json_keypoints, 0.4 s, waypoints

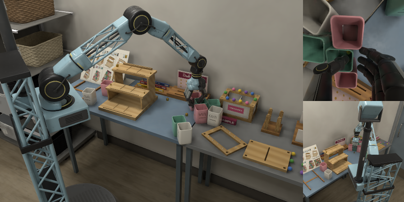R 851 -113 97, 0 0 -100, -91 42 0, 24, tips 0 -25 176, 30 24 178, 0 23 178, -30 23 178. Base. Camera -138 -1249 1020, 43 74 -52, 85 -52 -3
{"arm": {"points": [850.8, -112.5, 217.0, 871.0, -122.5, 97.0, 830.8, -103.6, 96.9], "thumb": [0.0, -25.1, 175.9], "index": [30.3, 24.2, 178.3], "middle": [0.0, 22.6, 178.0], "ring": [-30.3, 23.2, 178.0]}, "base": [0.0, 0.0, 0.000]}

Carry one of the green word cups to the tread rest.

{"arm": {"points": [851.4, -114.4, 215.9, 868.2, -122.6, 96.0, 835.7, -107.5, 95.8], "thumb": [0.0, -20.2, 175.9], "index": [30.3, 23.3, 178.5], "middle": [0.0, 17.6, 178.0], "ring": [-30.3, 18.2, 178.0]}}
